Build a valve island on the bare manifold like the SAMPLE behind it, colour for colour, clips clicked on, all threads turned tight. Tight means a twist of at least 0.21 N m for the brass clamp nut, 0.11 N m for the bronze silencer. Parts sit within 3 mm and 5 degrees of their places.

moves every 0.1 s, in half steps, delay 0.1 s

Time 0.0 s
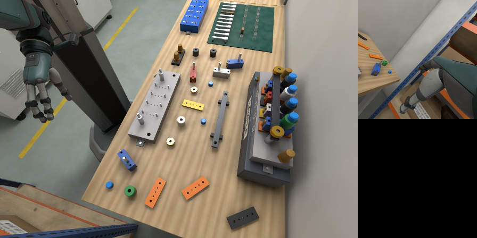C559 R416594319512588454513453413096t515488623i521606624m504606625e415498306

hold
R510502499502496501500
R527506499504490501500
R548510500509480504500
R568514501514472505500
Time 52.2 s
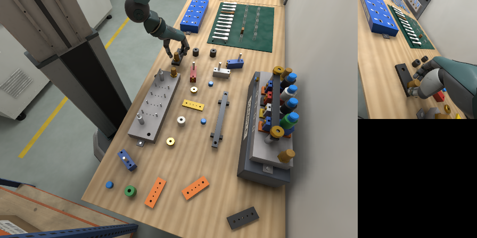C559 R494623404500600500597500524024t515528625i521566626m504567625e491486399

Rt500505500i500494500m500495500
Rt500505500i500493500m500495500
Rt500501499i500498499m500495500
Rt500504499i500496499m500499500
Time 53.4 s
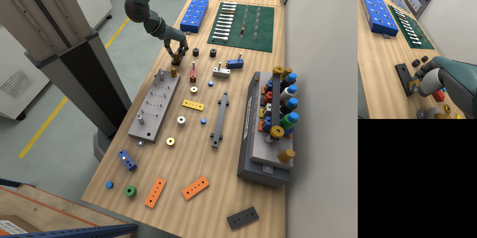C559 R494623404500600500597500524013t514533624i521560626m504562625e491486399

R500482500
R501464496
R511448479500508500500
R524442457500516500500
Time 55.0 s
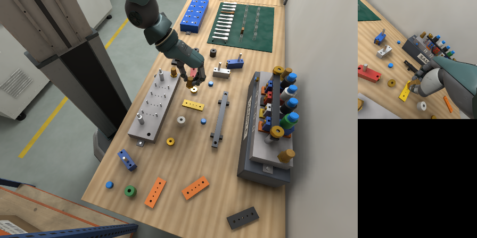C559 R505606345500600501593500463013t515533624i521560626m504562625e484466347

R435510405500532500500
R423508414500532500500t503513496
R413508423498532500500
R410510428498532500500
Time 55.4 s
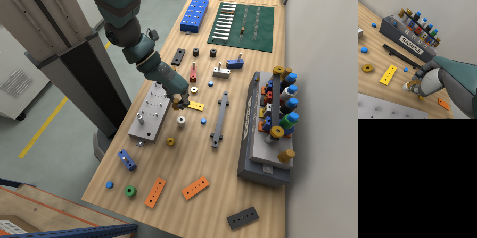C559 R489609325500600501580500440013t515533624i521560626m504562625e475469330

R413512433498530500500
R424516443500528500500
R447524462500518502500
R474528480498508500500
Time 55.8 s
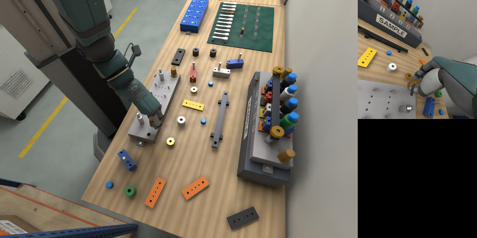C559 R475611315501600501568500427013t515533624i521560626m504562625e466473318

R490520492498502500500t502512497i499491497m500496498
Rt502509498i499493498m500497499
hold
Rt502510497i500493497
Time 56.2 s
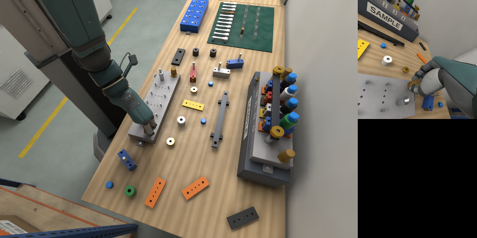C559 R473615313500600500567500426013t516532625i521560626m504562625e465476316

Rt501510497
hold
hold
R500500500
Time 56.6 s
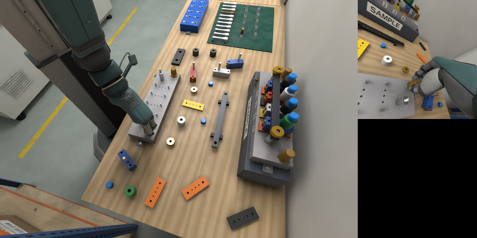C559 R473615313500600500567500426013t516532625i521560625m504562625e465476316

R500500498502502501500
R499500496504504501500
R501500496504504501500
R501502496504504501500
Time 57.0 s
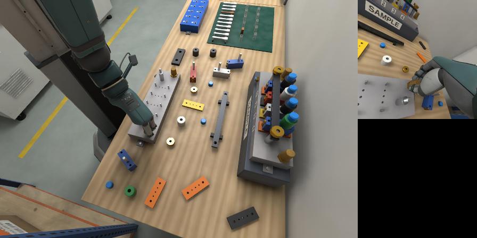C559 R473615313500600502565502424013t516532625i521560625m504562625e465476316

R499502496
R499504496
R499504496
R500504498
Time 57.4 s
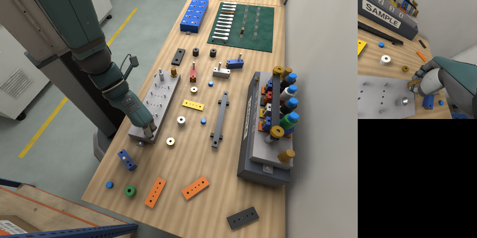C559 R473616312499600503565503424013t516532625i521560625m504562625e464476316

R500504498
R500504498
R500502498
R500502498
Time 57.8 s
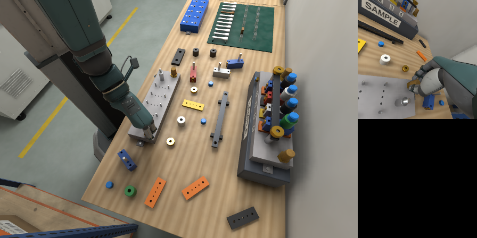C559 R473617312499600503564503424013t516532625i521560625m504562625e464477316

R500502500
R500504502
hold
hold
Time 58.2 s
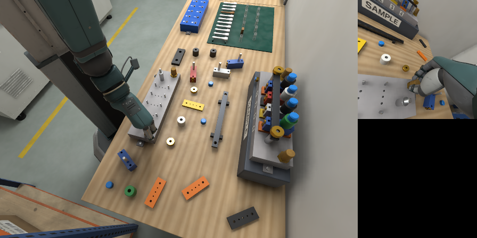C559 R473617312499600503565503424015t515531625i521560626m504562625e465478316

hold
Rt500508498i499495499
Rt500503500i500498500m500499500
Rt500499500i500501500m500501500
Rt500497500i500503500m500503500
Rt500495500i500505500m500505500
Rt500483499i500517499m500517500
Rt500474499i500527499m500524500
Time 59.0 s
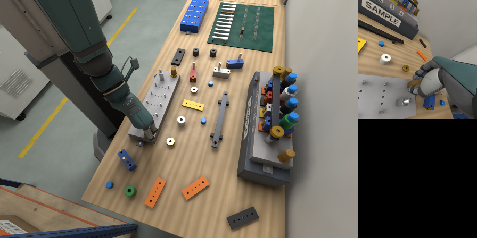C559 R473617312499600503565503424038t515520625i521572625m504574625e465477316

Rt500477499i500524500m500522500
hold
Rt500487499
Rt500487499
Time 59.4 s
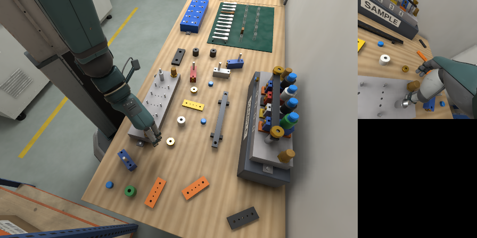C559 R474617311499600503565503424066t515510625i521591626m504591625e465477316

Rt501485499
Rt501484499
Rt501484498
Rt502483498
Rt502482497
Rt502481497
Rt502480497
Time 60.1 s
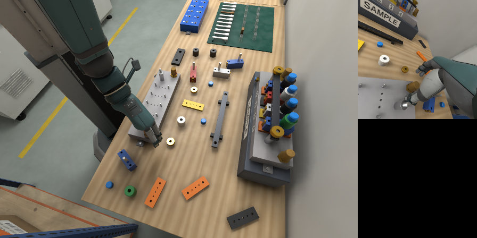C559 R475617310500600503565502424070t514507625i521591626m504591625e465477316

R490498509t502480496
R490484511t503479496
R490468511
R489458513t504479496
R487460516t505479495
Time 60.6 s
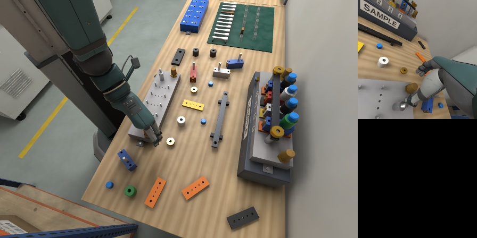C559 R474613311500600503565502424073t514503625i521591626m504591625e464472317

R485474522500498502500
R481486530498496500500
R481502532496494501500t501488497
R489514523496494499500t498510502
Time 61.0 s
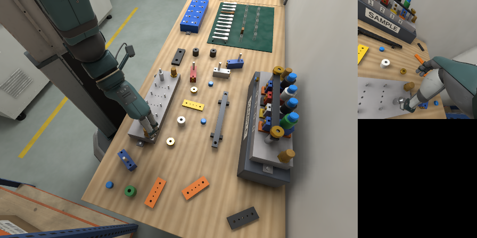C559 R472608315500600501566501425090t518486621i521591626m504591625e464470318

R495528514t497515504
R497536505t498512503
R498536500
R497534503
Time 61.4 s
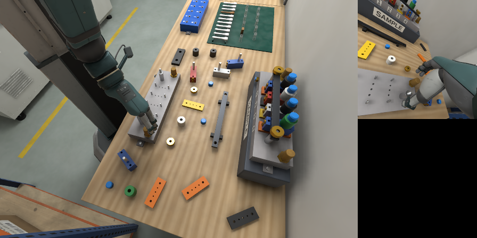C559 R471614317500600500568500427076t515500624i521591626m504591625e466478317

R483520515
R469506524500502500500
R464500513500506500500
R466502496502510501500m500492500
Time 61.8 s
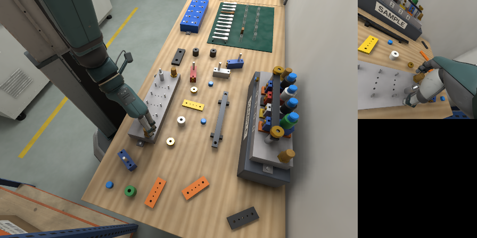C559 R467617320500600499567499426081t515501625i522592626m504602625e466482316

R463502485502514501500m500487500
R464502480502514500500i496492501m500486500
R488502470500508500500i495485502m500494500
R518500465i496483502m500501500
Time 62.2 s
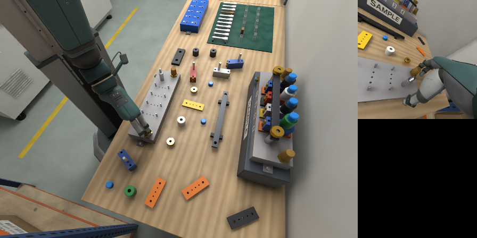C559 R462618317500600500561500421078t515501625i522600624m504589625e461483312

R536498481500494500500i498491501
R536498505500488502500i500501500m500503500
R526498522500488500500i501504500
R516498529500490500500
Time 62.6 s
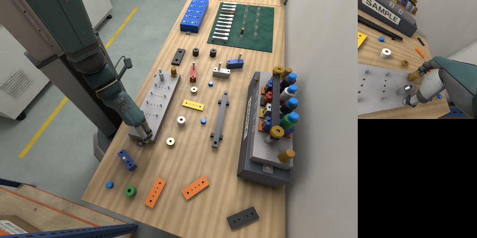C559 R469618314499600500565500424073t515501625i520588626m504591625e465480315

R492498533
R473500532500500500500i500501500
R467500515500506500500
R466502496502510500500m500492501
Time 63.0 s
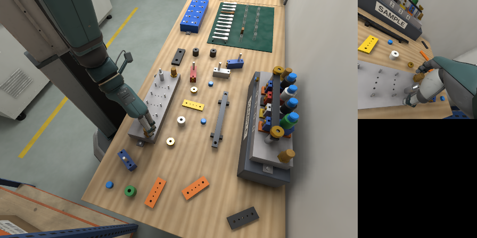C559 R467617320500600499567499426082t515501625i522595625m505602624e466482316

R463502485502514500500m499487501
R464500480502514500500i496492501m500486501
R488500470i495485502m500493500
R518500465500502502500i497483502m500501500
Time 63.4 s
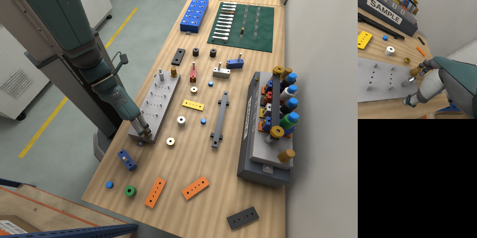C559 R463618316500600500561500421075t515501625i521595625m504588626e461482312

R536500481500494500500
R536500505500490500500i500501500m500503500
R526498522500488500500i501504500
R517498525500490500500i501504500
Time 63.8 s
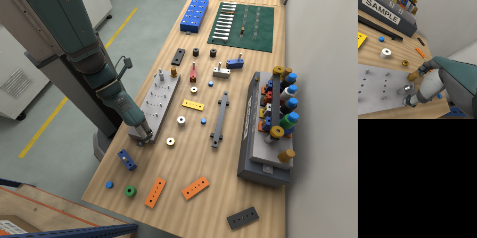C559 R469618314500600500565500424073t515501625i520589626m504591626e465480315

R509500518500494500500
hold
hold
hold
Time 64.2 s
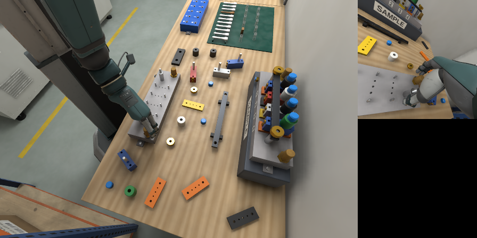C559 R471618317500600500568500427075t515501625i521591626m504591626e466481317

R485498514
R471498524500502500500
R466500511500506500500
R466500494500510500500
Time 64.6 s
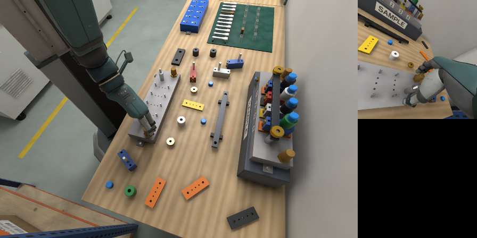C559 R467617320500600500567500426081t515501625i522593625m505601625e466482316

R463500485500512500500m499488500
R466500480500514500500i496493501m499487500
R490500469i495487502m500494500
R518498465500502502500i496485502m500501500
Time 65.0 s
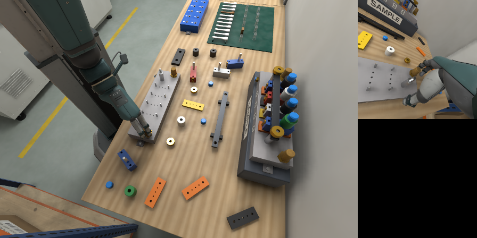C559 R463618316500600500562500421077t515501625i522599624m504589625e461482312

R536500481500494502500
R536500505500490500500i500501500m500503500
R528500522500488500500i501503500
R515498527500490500500
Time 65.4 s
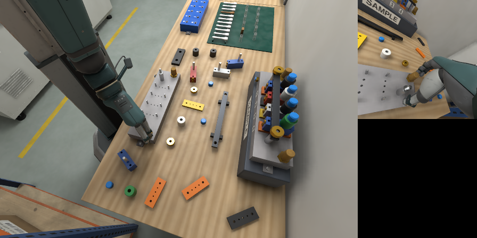C559 R469618314500600500565500424074t515501625i520589626m504591625e465480315

R492498533
R473500534500500498500i501501500
R467502515500506500500
R466502494500510500500m500493500
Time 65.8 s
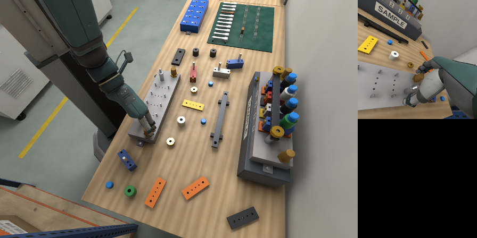C559 R467617320500600500567499426081t515501625i522594625m504602625e466482316

R465500484502512501500m500488500
R466500480502514501500i496493501m500488500
R490500469i495487502m500495500
R518500465500502500500i495484502m500501501
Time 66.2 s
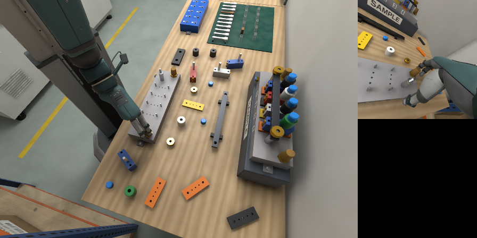C559 R463617315500600501561501421075t515501625i522595625m504589625e461482312

R536500481498494500500i498492500m500503500
R536500505500490500500i500501500
R528500522500488500500
R515498527500490500500i501504500
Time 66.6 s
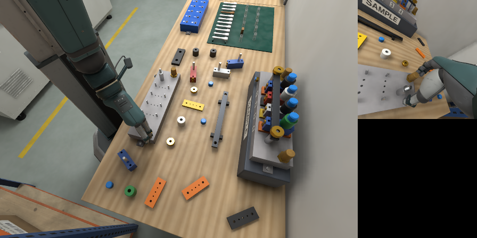C559 R469617314500600500565500424074t515501625i520589626m504591625e465480315

R492500533
R473500532500500500500
R466500513500506500500
R466502494500510500500
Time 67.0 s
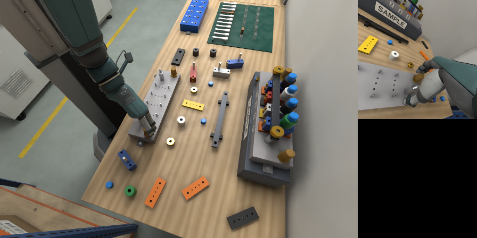C559 R467617319500600500567500426081t515501625i522594625m504601625e465482316

R464502486500514500500i499497500m500489501
R466500480502514500500i496492501m500489501
R490500469i495486502m500496500
R520500464500502502500i497485502m500501500
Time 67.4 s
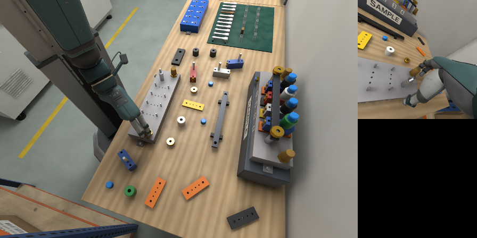C559 R463617315500600500561500421075t515501625i521594625m504589625e461482312

R538500480500494500500i500494501
R536500505500488500500i501501500
R526498522500488500500i501504500
R513498528500490500500
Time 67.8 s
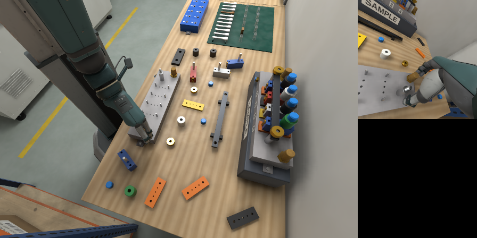C559 R469618314500600500565500424074t515501625i521589626m504591625e465480315

R492500533
R473500534500500500500
R466500513500506500500
R466502494500510500500m500493500
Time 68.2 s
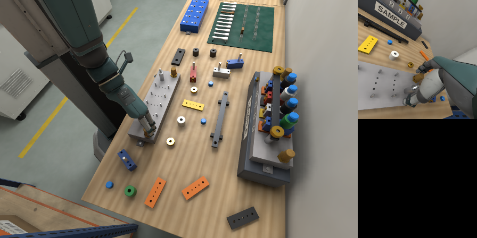C559 R467617320500600500567500426081t515501625i522594625m505601625e465482316

R465502484500512500500m499488500
R466500480502514500500i496492501m500489500
R491500471i495486502m500496500
R520500466500502502500i497485502m500501500
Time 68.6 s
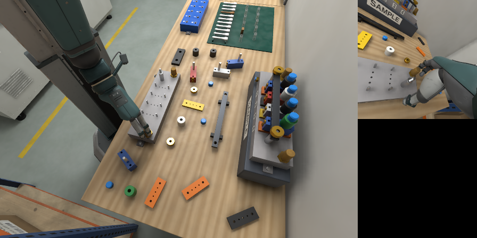C559 R463617316500600500561500421077t515501625i521598625m504589625e461482312

R538500480500494500500i499494500m500503500
R536500505500490500500i501501500
R526498520500488500500i501504500
R517498525500490500500
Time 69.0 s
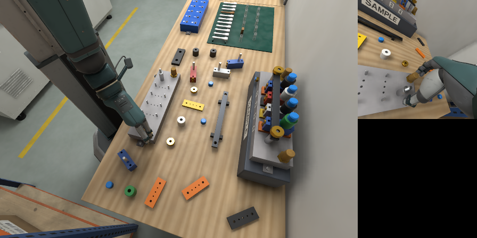C559 R469618314500600500565500424074t515501625i521589626m504592625e465480315

R509500518500494500500
hold
hold
hold
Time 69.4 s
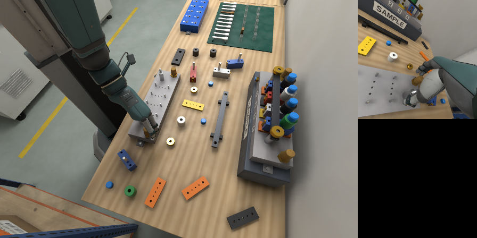C559 R471617317500600500568500427075t515501625i521591626m504592625e466480317

R483500515
R468500527500502500500
R464500513500506500500
R466500494500510500500m500493500
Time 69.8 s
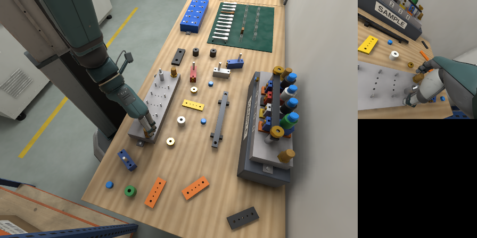C559 R468617320500600500567500426080t515501625i521592626m504601625e465482316

R465500484500512500500m500488501
R466500480502514500500i496493501m500488501
R490500469i495486502m500495500
R518500465500502500500i496484502m500501500
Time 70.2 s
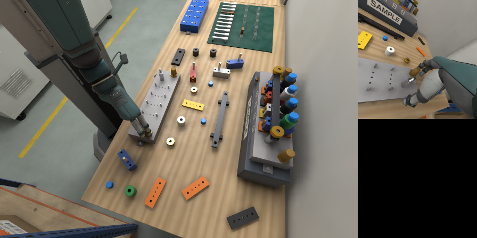C559 R463618315500600500561500421075t515501625i521594625m504589626e461482312

R536500481498494500500i499493500
R536500505500488502500i500501500
R528498520500488500500i501504500
R515498527500490500500
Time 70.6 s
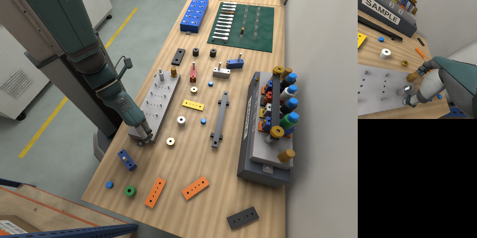C559 R470617315500600500566500425074t515501625i520590626m504591626e465480315

R492500533
R473500534500500500500
R467500515500506500500
R466500494502510500500
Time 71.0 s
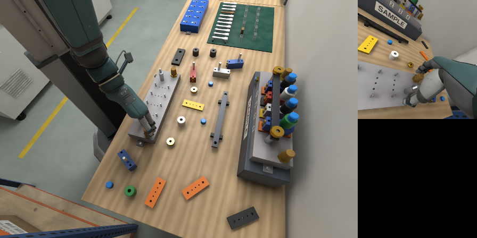C559 R468617320500600500567500426080t515501625i521592626m505601625e465482316

R465500484502514500500m499488500
R466500480500514500500i496493501m500488500
R488500470i495487502m500495500
R518500465500502502500i497485502m500501500
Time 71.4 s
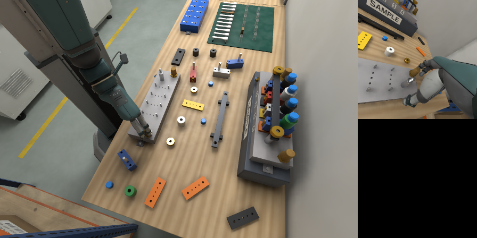C559 R463617315500600500561500421075t515501625i521594625m504589625e461482312

R538500480500494502500i499494500m500503500
R538500505500490500500i501501500
R528500522500488500500i501504500
R513500528500490500500
